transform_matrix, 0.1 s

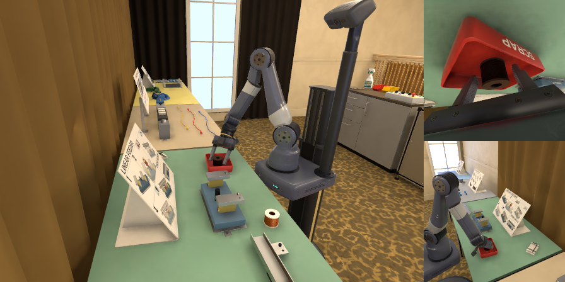R 336 -170 31, 52 29 -80, -50 87 -1, 70. Base. Camera 900 779 586, -45 -81 -38, -88 48 2
matrix: -0.691 -0.497 0.525 0.336 -0.400 0.868 0.294 -0.170 -0.601 -0.007 -0.799 0.031; gripper: 0.070
base: 0.000 0.000 0.000

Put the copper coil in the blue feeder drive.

matrix: -0.692 -0.496 0.525 0.336 -0.401 0.868 0.293 -0.170 -0.601 -0.008 -0.799 0.036
